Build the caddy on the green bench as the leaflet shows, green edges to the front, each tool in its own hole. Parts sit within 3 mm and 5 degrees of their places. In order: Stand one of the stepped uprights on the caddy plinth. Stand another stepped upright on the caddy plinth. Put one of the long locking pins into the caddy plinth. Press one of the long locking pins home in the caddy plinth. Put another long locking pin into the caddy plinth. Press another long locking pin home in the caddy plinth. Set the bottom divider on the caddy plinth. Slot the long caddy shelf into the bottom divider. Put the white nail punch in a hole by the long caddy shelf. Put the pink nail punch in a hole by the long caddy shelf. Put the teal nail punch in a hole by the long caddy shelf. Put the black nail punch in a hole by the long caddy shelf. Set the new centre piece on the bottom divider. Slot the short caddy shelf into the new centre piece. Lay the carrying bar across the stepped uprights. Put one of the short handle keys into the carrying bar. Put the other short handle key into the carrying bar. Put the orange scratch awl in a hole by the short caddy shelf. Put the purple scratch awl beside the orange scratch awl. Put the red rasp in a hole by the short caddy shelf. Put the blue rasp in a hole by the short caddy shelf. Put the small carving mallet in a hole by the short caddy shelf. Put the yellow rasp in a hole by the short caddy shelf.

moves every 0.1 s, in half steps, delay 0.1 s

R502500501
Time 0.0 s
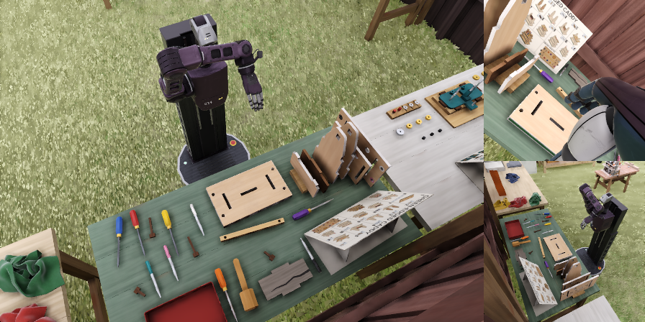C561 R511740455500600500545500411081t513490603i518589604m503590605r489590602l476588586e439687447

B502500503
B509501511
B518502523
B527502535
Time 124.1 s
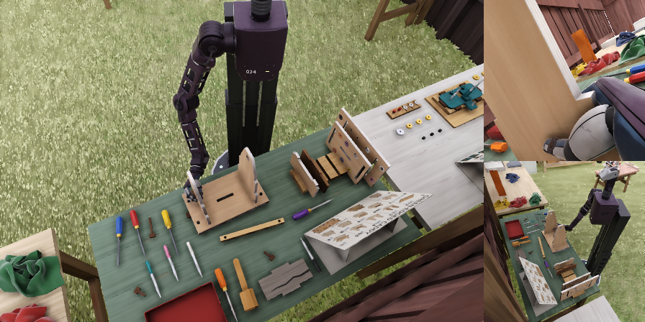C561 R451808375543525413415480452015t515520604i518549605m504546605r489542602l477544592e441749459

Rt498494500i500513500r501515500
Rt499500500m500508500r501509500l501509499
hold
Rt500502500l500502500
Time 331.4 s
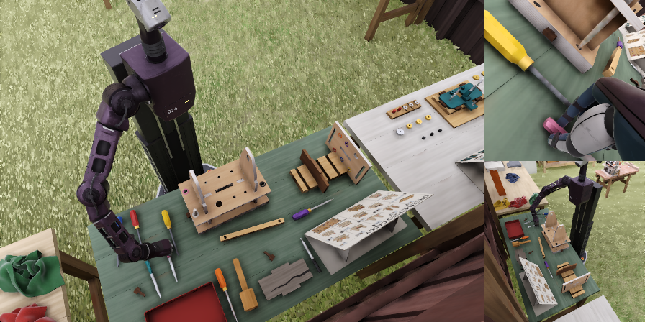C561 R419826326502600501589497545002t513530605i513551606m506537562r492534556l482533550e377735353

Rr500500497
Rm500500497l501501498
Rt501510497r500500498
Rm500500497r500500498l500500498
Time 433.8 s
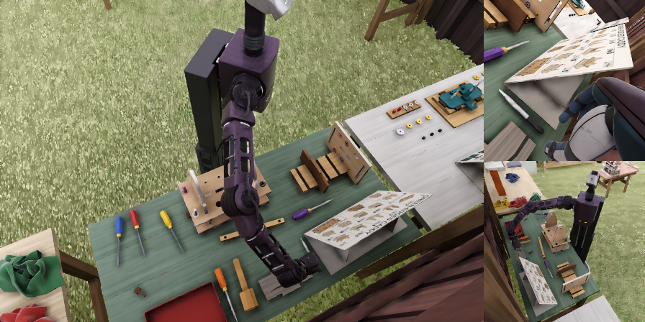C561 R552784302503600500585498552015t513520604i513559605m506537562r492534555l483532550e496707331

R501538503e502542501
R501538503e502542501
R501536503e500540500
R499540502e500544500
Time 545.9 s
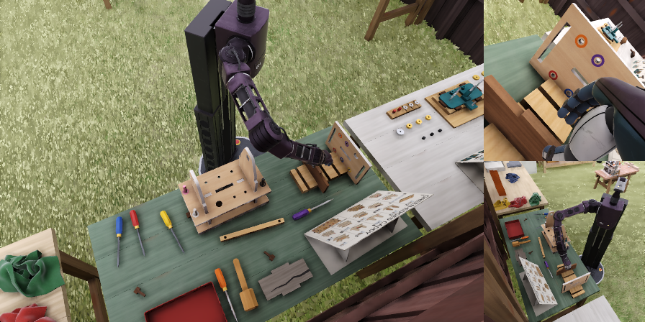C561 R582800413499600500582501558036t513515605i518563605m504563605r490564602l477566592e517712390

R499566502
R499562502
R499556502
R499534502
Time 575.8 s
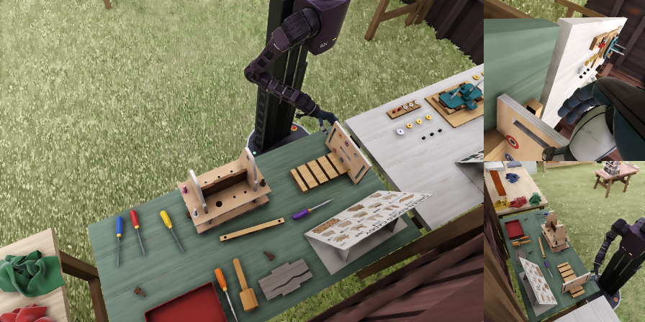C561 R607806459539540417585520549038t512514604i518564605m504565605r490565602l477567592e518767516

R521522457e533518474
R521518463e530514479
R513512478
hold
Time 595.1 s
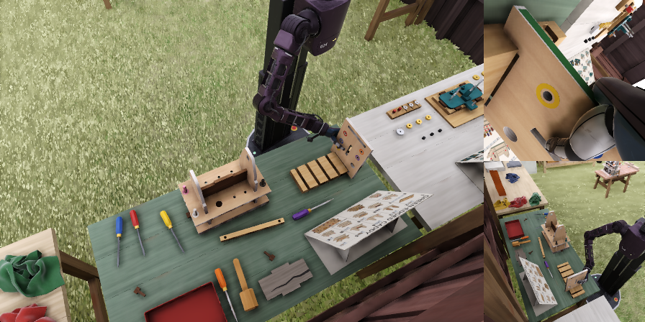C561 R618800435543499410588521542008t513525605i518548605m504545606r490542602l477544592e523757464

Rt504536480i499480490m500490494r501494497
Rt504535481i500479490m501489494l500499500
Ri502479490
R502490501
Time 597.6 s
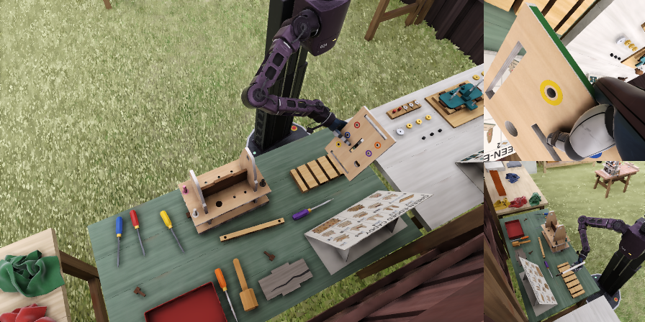C561 R607761415551499414563569536005t515529604i517548606m503545605r490541602l477542592e509719444

R479434452479490532500t497534481
R479436452478490531500
R479438452478488531500
R481440453479488530500
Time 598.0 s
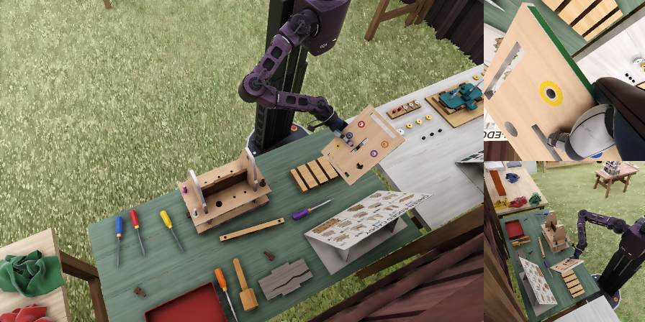C561 R603748405557499418543585529005t514529604i517548606m503545605r490542602l477542592e506708443

R481440453479486528500
R481440453478486527500
R481440453475486528500
R483442453475486528500
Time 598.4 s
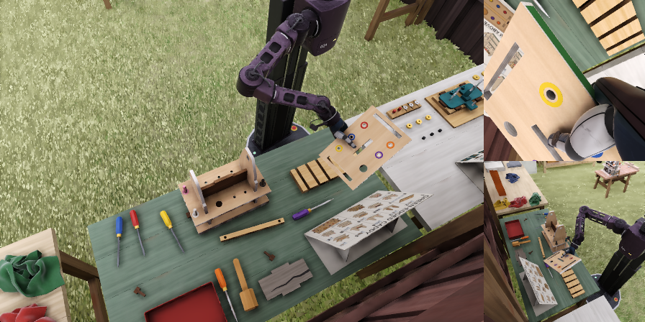C561 R599737395565499424523595519005t514529604i517548606m503545605r490542602l477542592e505701443

R485444454477484524500
R487450462479486521500t498534482r501493496
R490462470481490515500
R495478484489494508500
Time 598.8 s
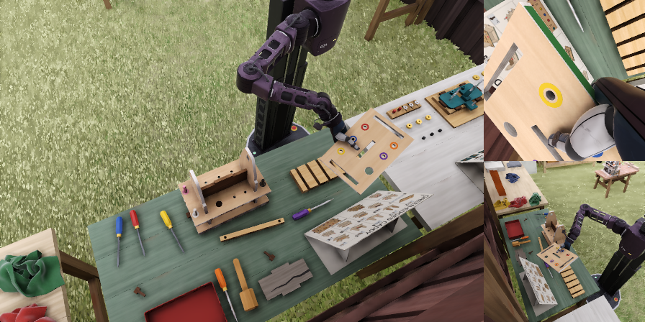C561 R596727386572500431506600505005t513528604i517548606m503545605r490542602l477542592e505698443

hold
hold
hold
hold
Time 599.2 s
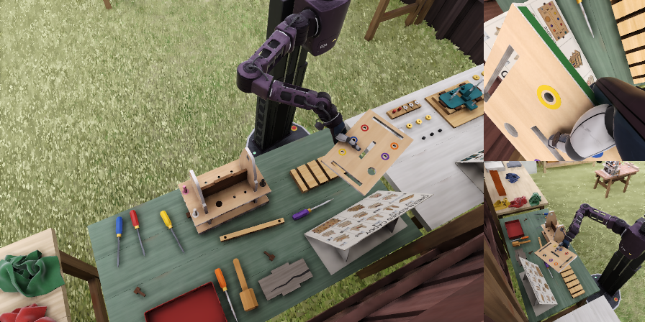C561 R595725385574499432503600502006t513528604i517547605m503545605r489543602l477542592e505698443

hold
R501496507
hold
hold
R501498503t498535481i499479490
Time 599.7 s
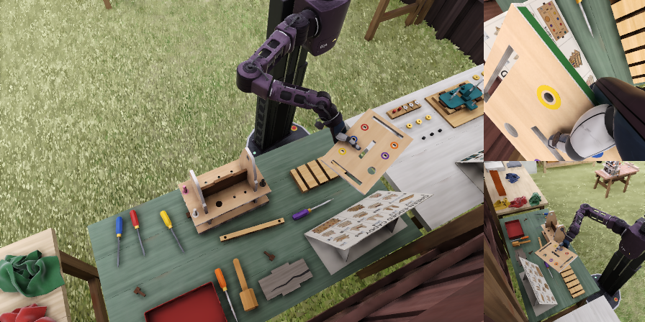C561 R595725385574499432504600502006t513528604i517547605m503545605r489543602l477542592e504698444

hold
hold
Ri498482491m501490495l500498499 B499498496
B495490486
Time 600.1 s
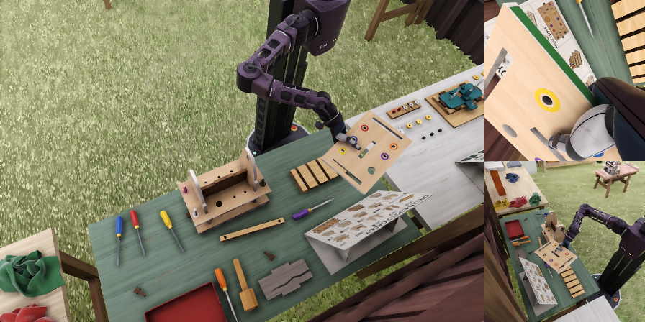C561 R595725385573499432503600502006t512527604i518546605m503545605r489544602l477542592e504698444

B489480471
B483470456
B479463444
B475456435
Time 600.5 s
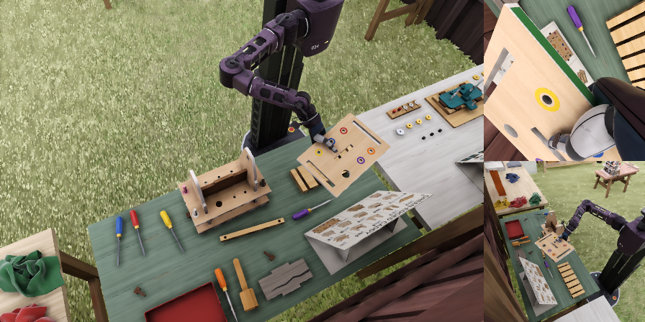C561 R555725382563499422504600502006t512528604i518547605m502545605r489543602l477542591e479698452

B473453430
B472452428
B473454431
B475457436
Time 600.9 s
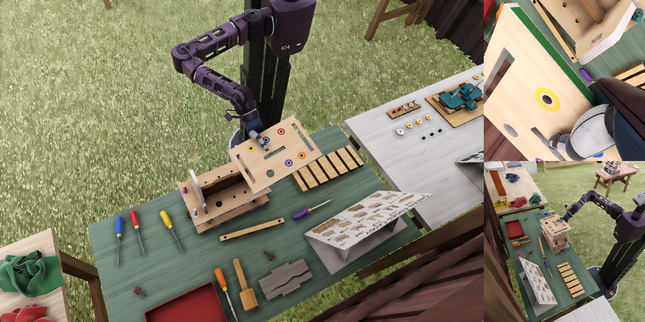C561 R504725387547499412504600501006t512528604i518547605m502545605r489543602l477542591e438698473

B479463445
B483471456
B489481471
B495491486
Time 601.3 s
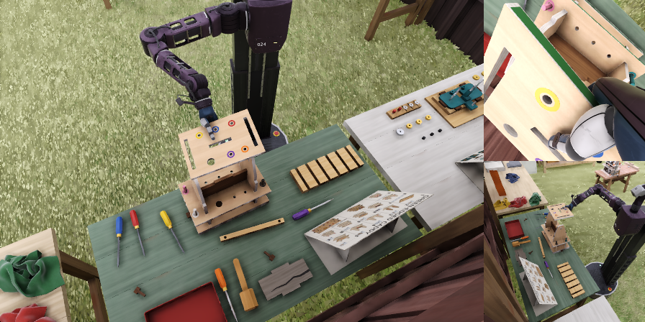C561 R468725398535499406505600500006t512528604i518547605m502545605r489543602l477542591e415698490

hold
hold
hold
hold
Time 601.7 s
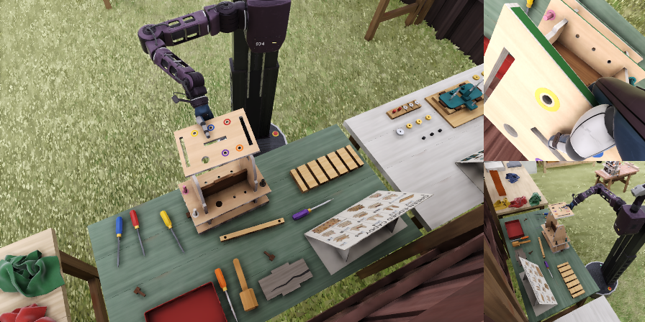C561 R468725397534499406504600501006t512528604i518547605m502545605r489543602l477542591e414698491

hold
hold
Rt500535481i498481491
hold
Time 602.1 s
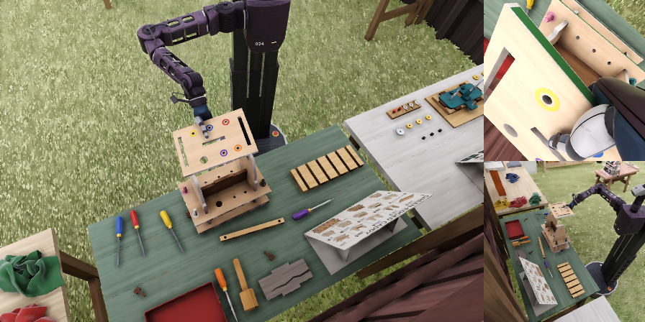C561 R467725397534499406504600501006t512527604i518547605m502545605r489543602l477542591e414698491

hold
hold
R504502502496498507500
R506508501495494515500
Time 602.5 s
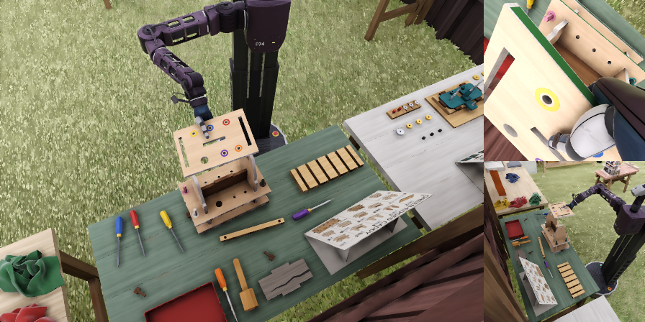C561 R467725397535499406503600500006t512528604i518547606m502545605r489543602l477542591e414698491

R510516498490490524500
R511520496488488528500
R511522496487486530500
R512524490486484529500
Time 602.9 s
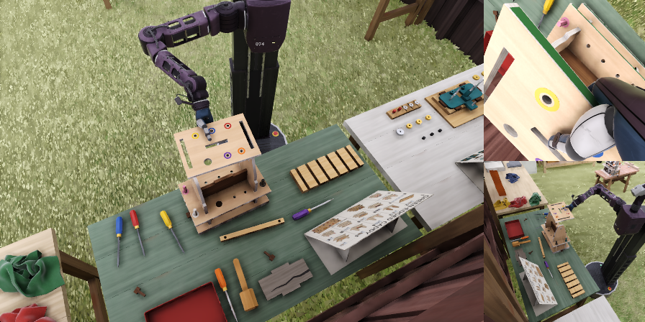C561 R470730396544500410482598491006t512527604i518547606m502545605r489543602l477542591e415699489

R517528470488486523500
R522532451491488518500
R525534445
R523530453
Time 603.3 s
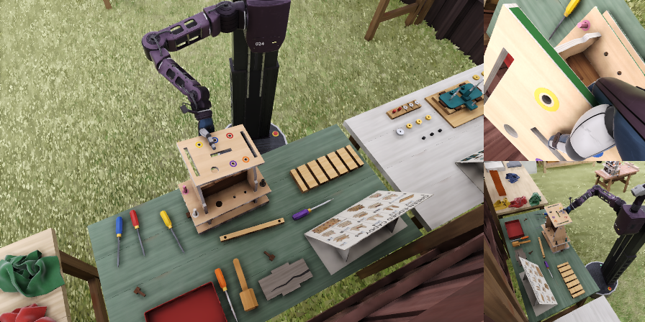C561 R473736388550500413473595485006t512527604i518547606m502545605r489543602l477541591e420701481

R517518475
hold
R503496504498500499500
hold
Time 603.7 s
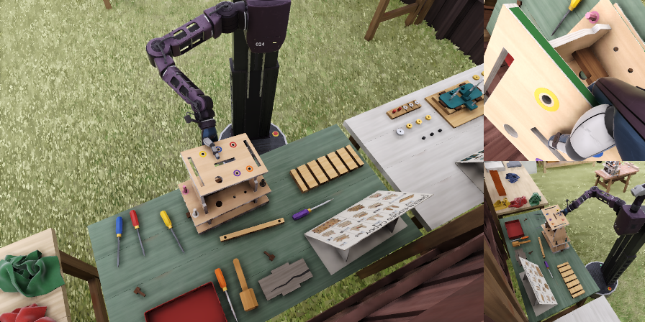C561 R475738384550500413473595484006t512527604i518547606m502545605r489543602l477541591e422702478

Rt501535480r502491495
R501500503502500496500
R497502505503500490500
R496504509503502486500r501492496
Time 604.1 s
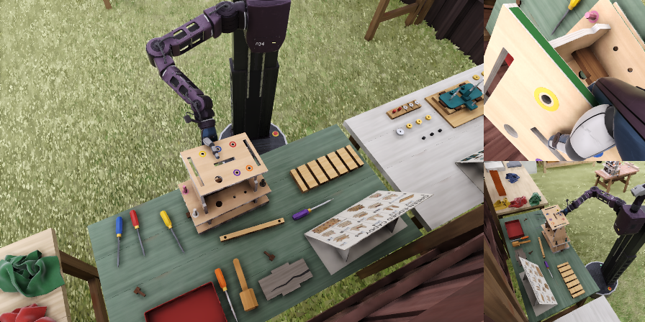C561 R475738384550499413476596485006t512527604i518547606m502545605r490543602l477541591e422702478

R495506511502502483500
R495508511502500483500
R493506510504500484500
R496510509503500486500
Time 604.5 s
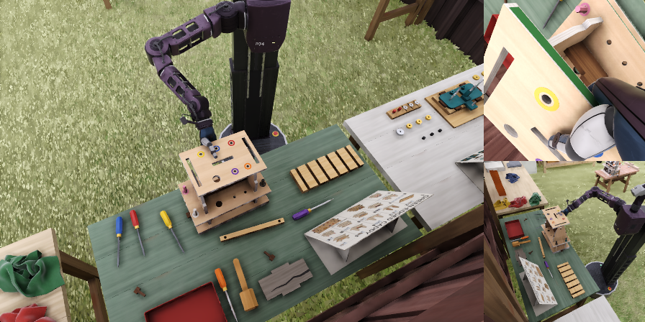C561 R473740386549495413488599488006t512527604i518547606m502545605r490543602l477541591e420703481

R499516506503500490500
R500516504
hold
R503502504
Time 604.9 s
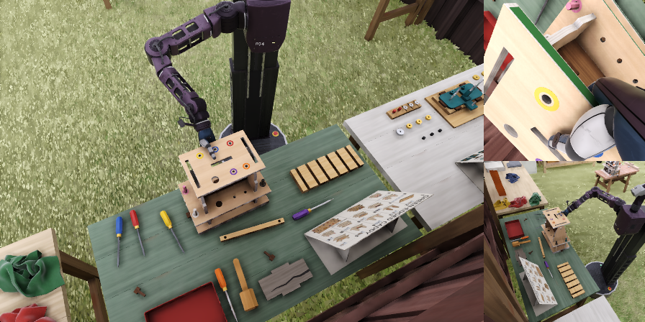C561 R472743386549494413491599489006t512527604i518547606m502545605r490543602l477541591e420704481

hold
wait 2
R505500503
R505504503
R505506503i498480490
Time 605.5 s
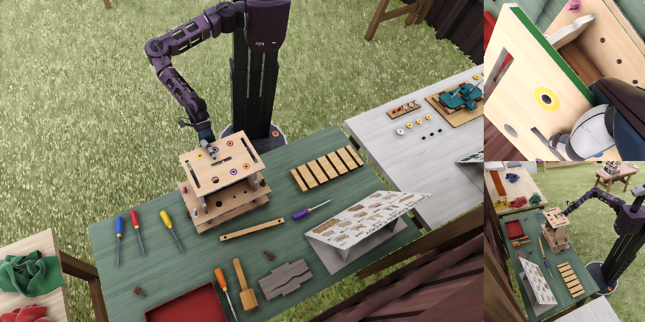C561 R473744387549495413491599489006t512527604i518547606m502545605r490543602l477541591e420705481

R504508502
R503508504498500499500
R503508504
R503508504
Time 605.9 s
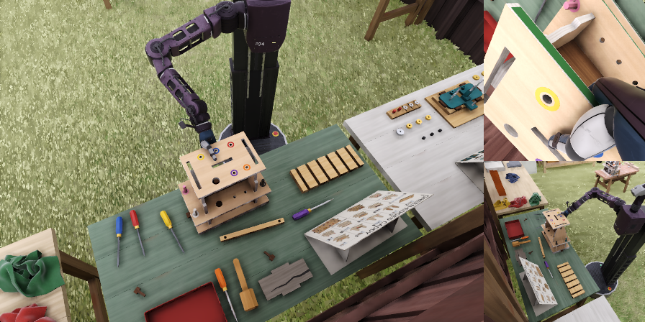C561 R473746387549494413491599488006t512528604i517547605m502545605r490543602l477541591e420706481

R504508502
R504508502
R503508504
hold
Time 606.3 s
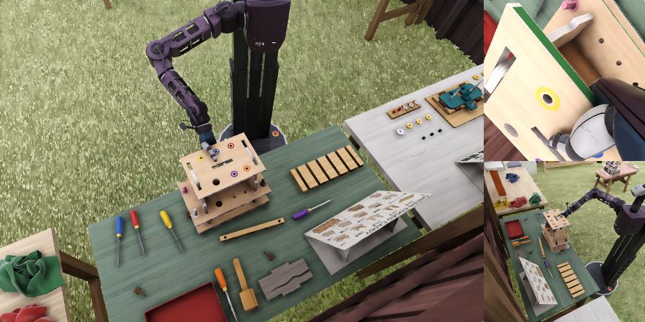C561 R473748386549494413491599488006t512528604i517547605m502545605r490543602l477541591e421707480

hold
hold
hold
R501520503
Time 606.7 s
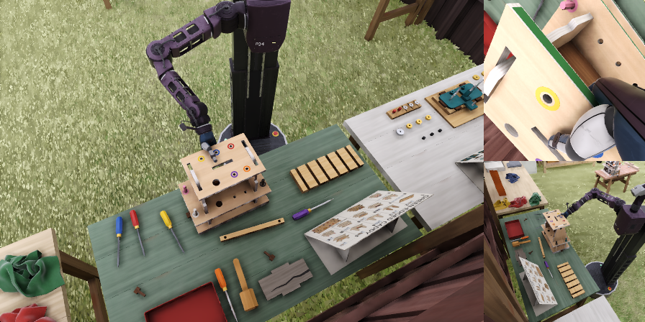C561 R473748387549494413491599488006t512528604i517547605m502545605r490543602l477541591e421707481

R502542501
R504558502499500502500
R504558502t502535481l500500501
R503558504499500502500
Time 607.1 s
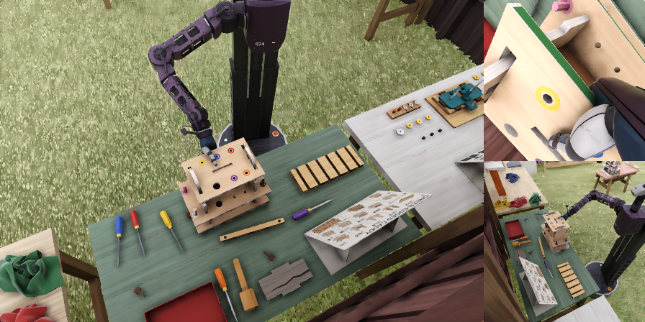C561 R473760386549494413490599488006t512528604i517547605m502545605r490543602l476542592e423713479

R502550505
R503528504
R503510504
hold
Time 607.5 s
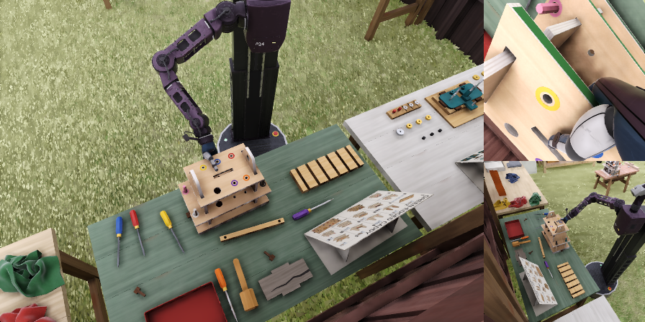C561 R473766386549494413490599488006t512528604i517547605m502545605r490543602l476542592e424717479

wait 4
R501496503
hold
hold
R504496502
hold
hold
R501498503497500501500
